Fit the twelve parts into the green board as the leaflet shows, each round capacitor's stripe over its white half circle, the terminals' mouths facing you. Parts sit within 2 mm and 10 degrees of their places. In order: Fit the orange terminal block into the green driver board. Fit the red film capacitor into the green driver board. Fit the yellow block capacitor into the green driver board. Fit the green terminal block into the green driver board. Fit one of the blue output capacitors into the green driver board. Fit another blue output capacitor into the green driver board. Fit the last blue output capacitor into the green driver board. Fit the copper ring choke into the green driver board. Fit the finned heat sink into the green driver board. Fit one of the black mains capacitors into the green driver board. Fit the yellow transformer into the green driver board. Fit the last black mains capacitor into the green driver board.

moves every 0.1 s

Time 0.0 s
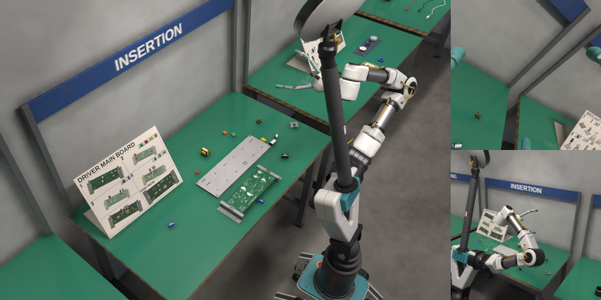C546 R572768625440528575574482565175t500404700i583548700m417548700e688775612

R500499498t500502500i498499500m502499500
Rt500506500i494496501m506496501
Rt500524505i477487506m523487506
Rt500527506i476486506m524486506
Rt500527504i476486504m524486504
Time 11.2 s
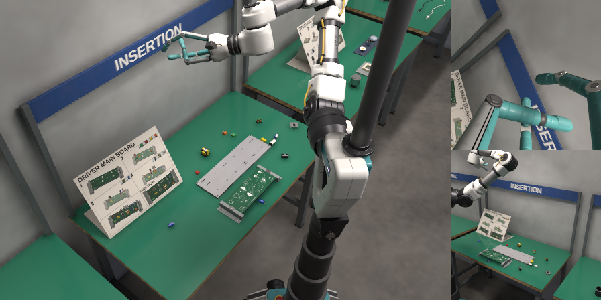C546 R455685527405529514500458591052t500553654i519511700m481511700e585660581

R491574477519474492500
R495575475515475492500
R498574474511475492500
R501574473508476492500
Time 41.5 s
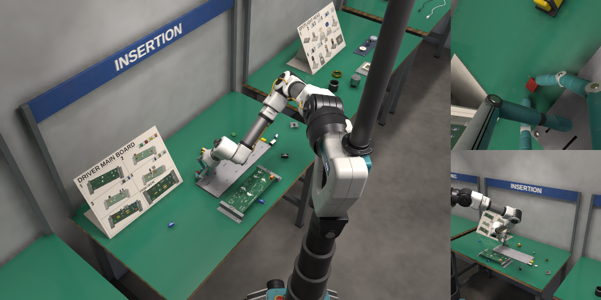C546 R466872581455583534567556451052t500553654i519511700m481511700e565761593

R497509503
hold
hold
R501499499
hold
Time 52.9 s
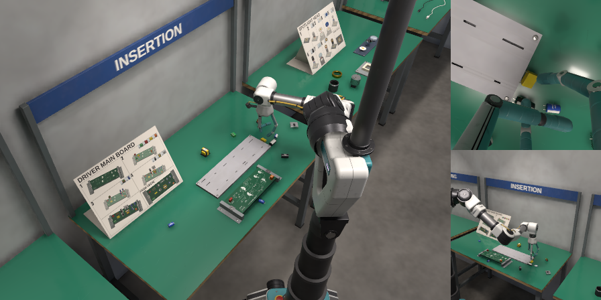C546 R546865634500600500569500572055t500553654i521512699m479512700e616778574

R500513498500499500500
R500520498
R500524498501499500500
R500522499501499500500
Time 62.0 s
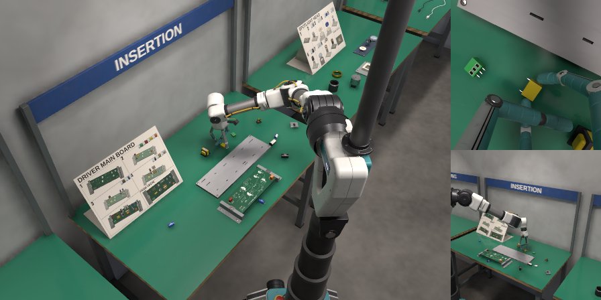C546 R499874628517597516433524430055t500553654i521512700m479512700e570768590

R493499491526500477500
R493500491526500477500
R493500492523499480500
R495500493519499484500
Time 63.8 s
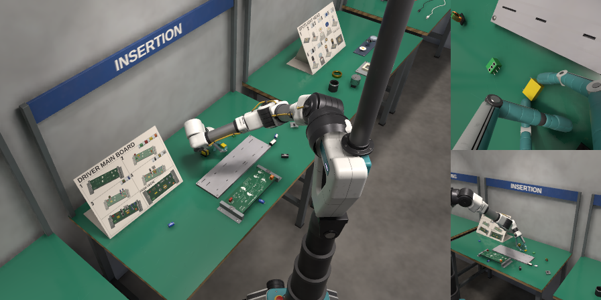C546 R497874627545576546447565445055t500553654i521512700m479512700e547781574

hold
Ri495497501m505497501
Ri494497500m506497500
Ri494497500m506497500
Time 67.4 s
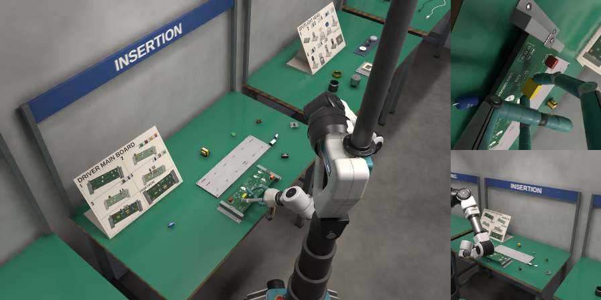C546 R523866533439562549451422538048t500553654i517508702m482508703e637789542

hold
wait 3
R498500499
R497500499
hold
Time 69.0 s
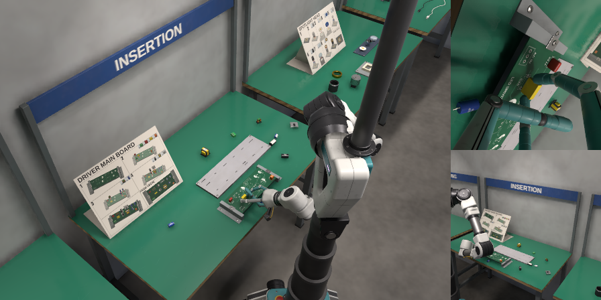C546 R522868533441564549450424541048t500553654i517508702m482508703e636790541

hold
hold
hold
R500501499
R500502499
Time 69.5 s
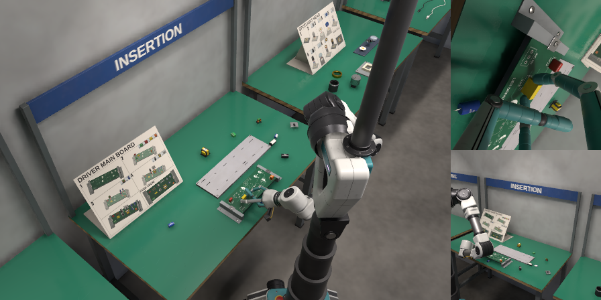C546 R522868533441564549450424541048t500553654i517508702m482508703e636790541

R499503499
R499503499
hold
hold
hold
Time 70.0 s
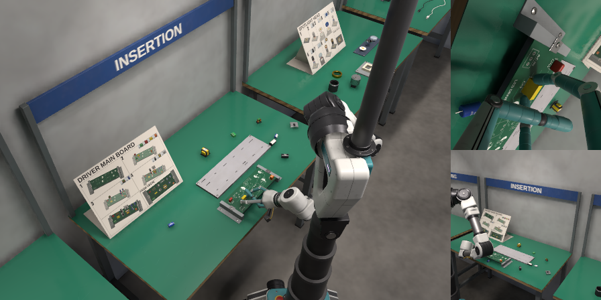C546 R522869533441564549450423541049t500553654i517509703m482509703e636790541

Ri504502500m496502500
Ri505503500m495503500
Ri507503500m494503500
Ri502501499m498501499
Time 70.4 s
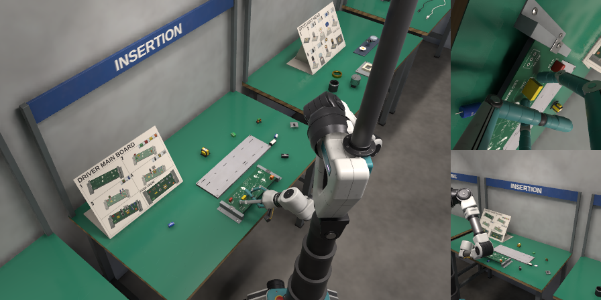C546 R522870533441565549450424541057t500553654i523511703m477512703e636790541

Ri499500498m501500498
Ri499501498m501500498
Ri499501498m501500498
Rm501501499
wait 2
R504489496
R507477494
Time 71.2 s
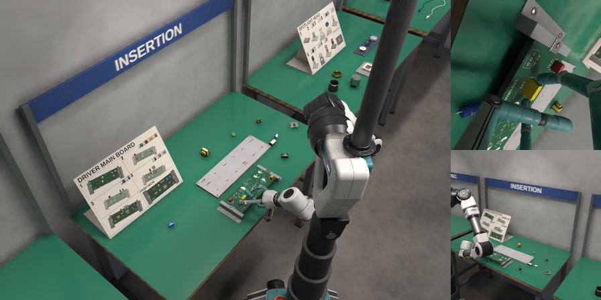C546 R522869533441564549450424541055t500553654i521512700m479512700e636790541

R507462493e512487506
R505451495e511486507
R502445497e510486508
R500445499e510487506
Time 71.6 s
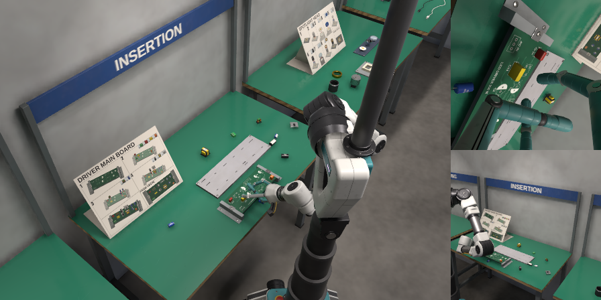C546 R524856532441565549450424541055t500553654i521512700m479512700e640786542

R500453499e507490504
R500464499
R499478499
hold
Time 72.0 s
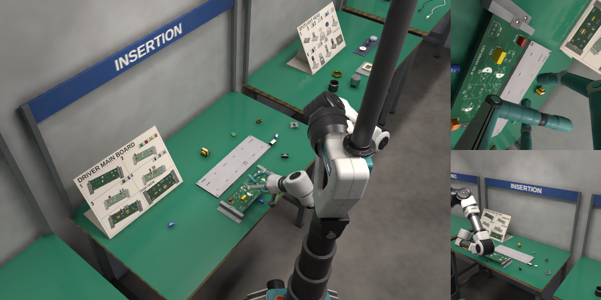C546 R525843532441565549450424541055t500553654i521512700m479512700e642784543

hold
R499498499500500500500
hold
hold
hold
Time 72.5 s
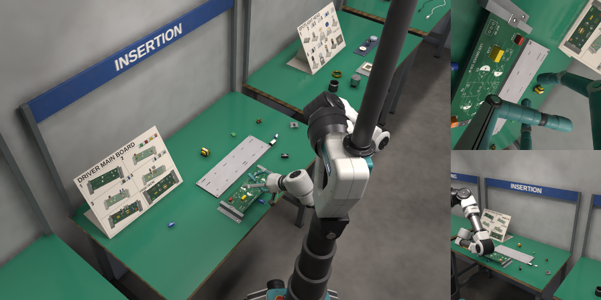C546 R525842532441565549450424541055t500553654i521512700m479512700e642784542

B496496500
B489488500
B480478501
B473469501
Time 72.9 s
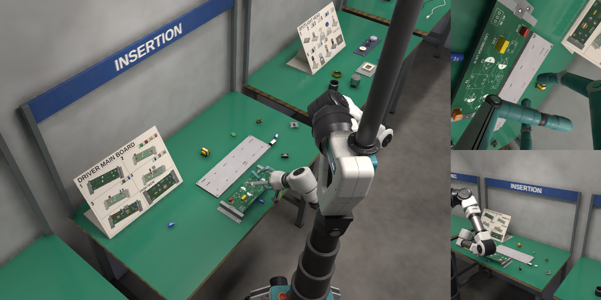C546 R530842537441565549450424541055t500553654i521512700m479512700e646783547

B466462501
B461457501
B457454502
B455452502
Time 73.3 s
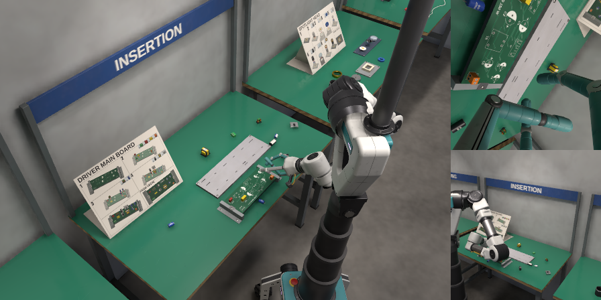C546 R546842557441565548450424541055t500553654i521512700m479512700e661783566

B454451502
B456452501
B459455501
R499499497 B463460501
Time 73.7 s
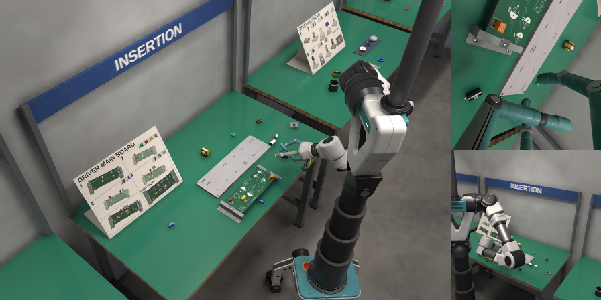C546 R563842578441565548450424541055t500553654i521512700m479512700e678783587

B468465501
B475473501
B482481501
B491490501
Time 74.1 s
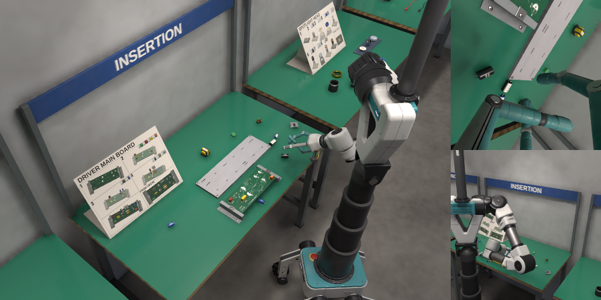C546 R572842588441565548450424541055t500553654i521512700m479512700e689784599

hold
hold
hold
hold
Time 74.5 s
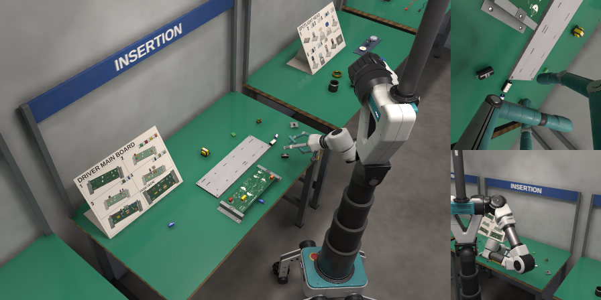C546 R572842587441565548450424540055t500553654i521512700m479512700e689784599

hold
hold
hold
hold
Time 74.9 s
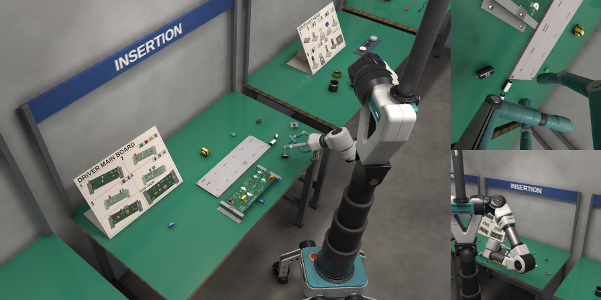C546 R572842588441565548450424541055t500553654i521512700m479512700e689783600

hold
R499499500499500500500
R495499504496502502500
R490499510491505504500
R482499521482509508500
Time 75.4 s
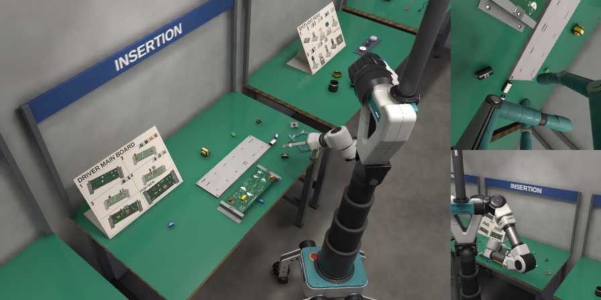C546 R571842589440566546451425544055t500553654i521512700m479512700e689783601

R474498531473513510500
R467498540466517512500e496483530
R463497544461520512500e493484530
R461497545460521511500e490486530
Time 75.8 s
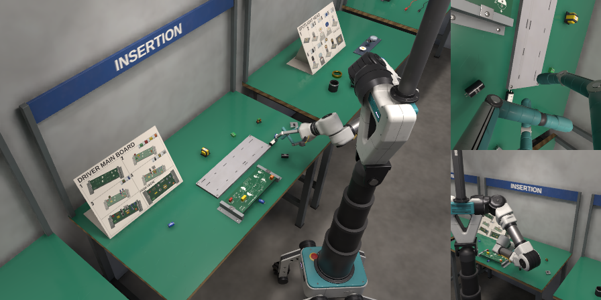C546 R562843600439572534469439573055t500553654i521512700m479512700e688779608

R461496544460522510500e487488529
R463497543461522507500
R464497542462522505500
R464497541463522503500
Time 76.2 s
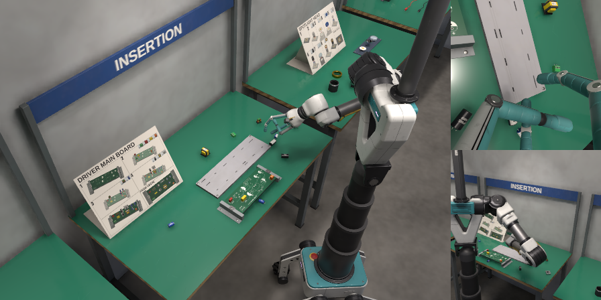C546 R550843613438577516494475597055t500553654i521512700m479512700e683776618

R464497541463522502500e472488536
R465497540464522500500
R466498541464522498500
R465499540464522496500
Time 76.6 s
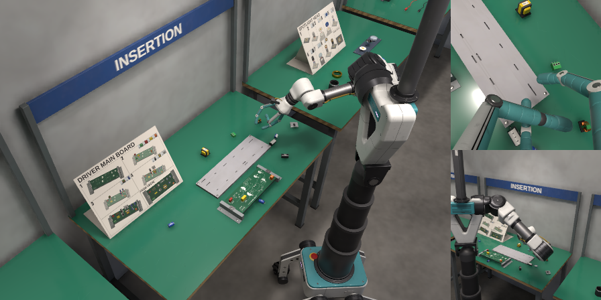C546 R540843625439579499518515597055t500553654i521512700m479512700e674772629

R465500540465522495500
R465503540465522493500e454483535
R465507540465522491500e449486532
R464514541465522490500
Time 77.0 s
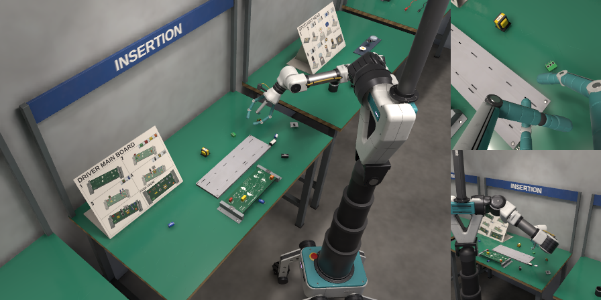C546 R529844637442579483542547578055t500553654i521512700m479512700e661768639

R464521540465522489500
R469528534471518489500
R475531525478514491500
R483529513487509494500
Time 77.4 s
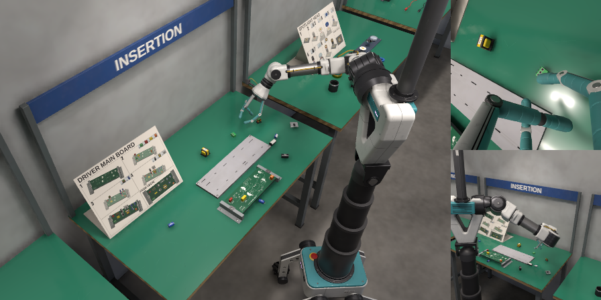C546 R519853648445577468561563548055t500553654i521512700m479512700e643769645

R490524503
R496515498498502499500
hold
hold
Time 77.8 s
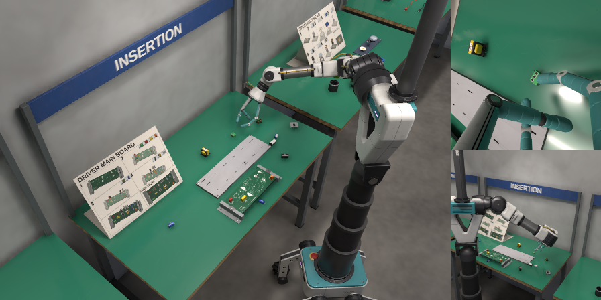C546 R516859649446577465565564541055t500553654i521512700m479512700e637772644

hold
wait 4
R502498500
hold
hold
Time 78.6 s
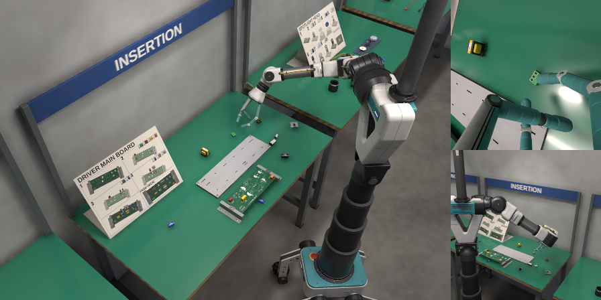C546 R516859650446577465565564541055t500553654i521512700m479512700e637772644

R502498499
hold
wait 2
R498504497
R494511495500499500500
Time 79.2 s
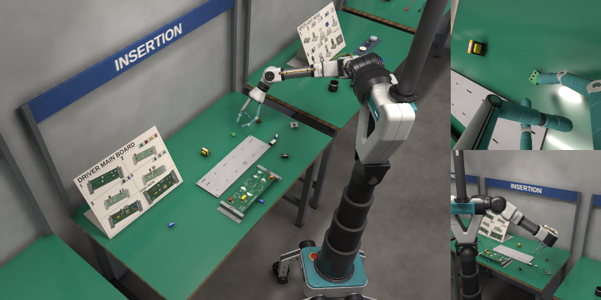C546 R516860650446577465565564541055t500553654i521512700m479512700e638772644

R490519493
R488524491
R487526490501499500500
R488526490
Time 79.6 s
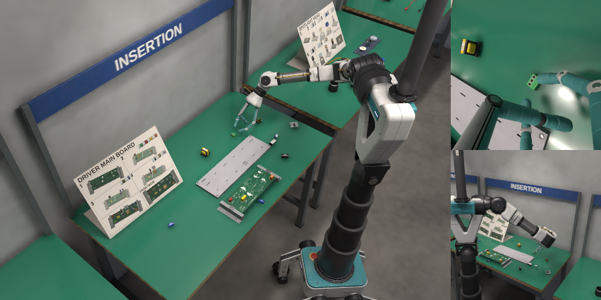C546 R513867647446577465564564542055t500553654i521512700m479512700e632777641

R489523491
R492517493500500500500
R495510495
R498504497
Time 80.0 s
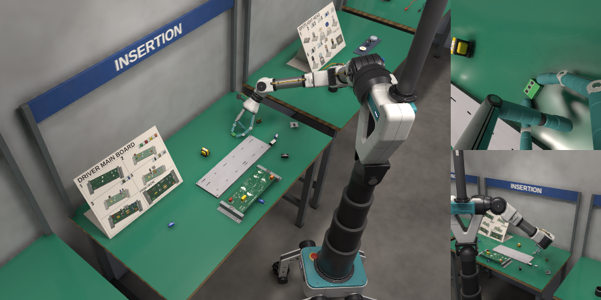C546 R509873645447577464564564542055t500553654i521512700m479512700e627781638

hold
hold
hold
Ri496498501m504497501
hold
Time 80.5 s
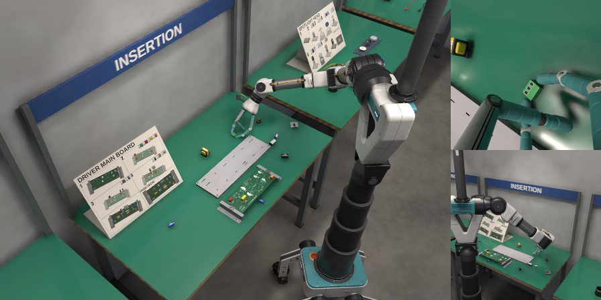C546 R509874645447577464564564542054t500553654i520512700m480512700e627781638

Rm505497501
Ri495497501m506496500
Rm507496500
Rm508496499
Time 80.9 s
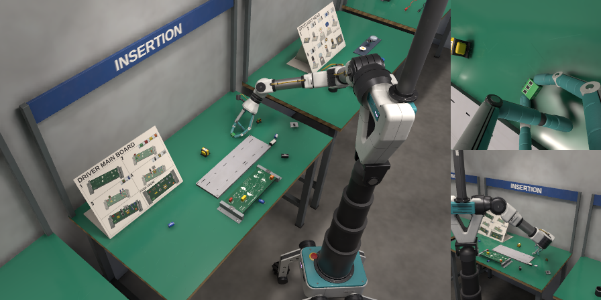C546 R509874645447577464564564542048t500553654i517509702m484508702e627781638

Ri492497499
Rm506499498
Ri491498498m505500499
hold
